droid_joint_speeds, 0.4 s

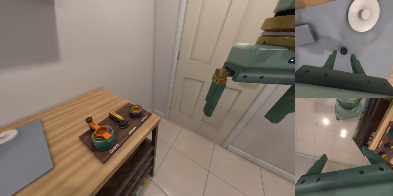R joints 145 39 -90 112 -95 127 -148, 383 -150 278, 0 0 -100, 0 100 0, 110. L joints 110 114 -89 95 -133 120 -27, 264 660 53, 0 0 -100, 55 -84 1, 43. Torso joints 220. Base. Camera 207 14 413, 82 13 -55, 15 -99 0

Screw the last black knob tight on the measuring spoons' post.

[-0.01, 0.00, 0.00, 0.00, 0.00, -0.01, 0.00, 0.00, 0.16, 0.00, -0.25, -0.02, 0.01, -0.15, 0.12, 0.61, 0.002, 0.000, 0.000, 0.000]
